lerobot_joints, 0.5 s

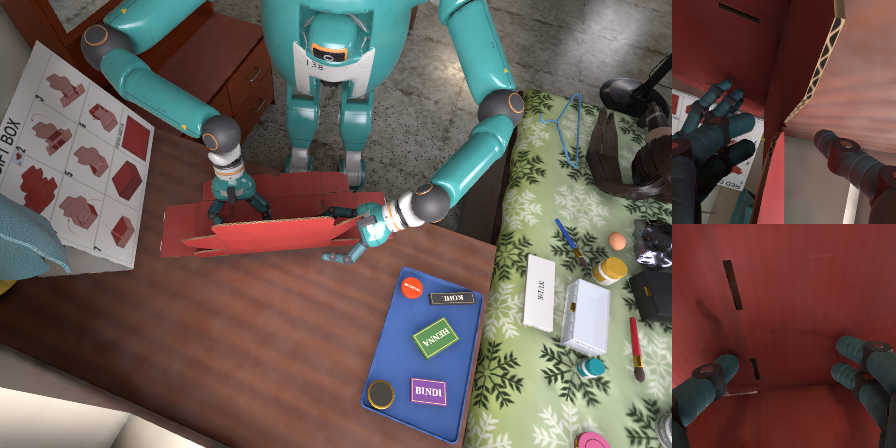R joints 71 61 -62 108 57 -70 -33, 529 -187 21, 33 9 -94, -15 99 4, 74, tips 0 -44 145, 12 48 146, -12 45 146. L joints 69 41 -48 75 108 -51 -131, 586 2 81, 11 -83 -55, 92 29 -26, 45, tips 0 32 145, 12 -30 147, -12 -30 147. Torso joints 434. Base. Camera 966 -8 796, -51 4 -86, -3 100 6
{"right_j1.pos": 70.7, "right_j2.pos": 60.7, "right_j3.pos": -62.1, "right_j4.pos": 107.8, "right_j5.pos": 57.2, "right_j6.pos": -70.1, "right_j7.pos": -32.8, "right_grip.pos": 59, "right_thumb_x.pos": 0.0, "right_thumb_y.pos": -44.3, "right_thumb_z.pos": 145.2, "right_index_x.pos": 11.5, "right_index_y.pos": 47.9, "right_index_z.pos": 145.9, "right_middle_x.pos": -11.5, "right_middle_y.pos": 45.3, "right_middle_z.pos": 146.5, "left_j1.pos": 69.4, "left_j2.pos": 41.0, "left_j3.pos": -48.0, "left_j4.pos": 75.1, "left_j5.pos": 107.7, "left_j6.pos": -51.1, "left_j7.pos": -131.3, "left_grip.pos": 36, "left_thumb_x.pos": 0.0, "left_thumb_y.pos": 32.1, "left_thumb_z.pos": 145.3, "left_index_x.pos": 11.5, "left_index_y.pos": -30.3, "left_index_z.pos": 147.0, "left_middle_x.pos": -11.5, "left_middle_y.pos": -30.3, "left_middle_z.pos": 146.5, "t1.pos": 433.7, "forward.pos": 0.0, "left.pos": 0.0, "turn_left.pos": 0.0}

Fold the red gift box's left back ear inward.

{"right_j1.pos": 78.8, "right_j2.pos": 51.2, "right_j3.pos": -64.3, "right_j4.pos": 86.9, "right_j5.pos": 74.9, "right_j6.pos": -83.4, "right_j7.pos": -45.5, "right_grip.pos": 62, "right_thumb_x.pos": 0.0, "right_thumb_y.pos": -50.2, "right_thumb_z.pos": 145.9, "right_index_x.pos": 11.5, "right_index_y.pos": 44.7, "right_index_z.pos": 146.5, "right_middle_x.pos": -11.5, "right_middle_y.pos": 45.2, "right_middle_z.pos": 146.5, "left_j1.pos": 80.3, "left_j2.pos": 44.2, "left_j3.pos": -60.2, "left_j4.pos": 76.5, "left_j5.pos": 94.3, "left_j6.pos": -60.8, "left_j7.pos": -111.1, "left_grip.pos": 36, "left_thumb_x.pos": 0.0, "left_thumb_y.pos": 32.2, "left_thumb_z.pos": 145.2, "left_index_x.pos": 11.5, "left_index_y.pos": -29.7, "left_index_z.pos": 146.9, "left_middle_x.pos": -11.5, "left_middle_y.pos": -30.6, "left_middle_z.pos": 146.6, "t1.pos": 432.6, "forward.pos": 0.2, "left.pos": 0.0, "turn_left.pos": 0.0}
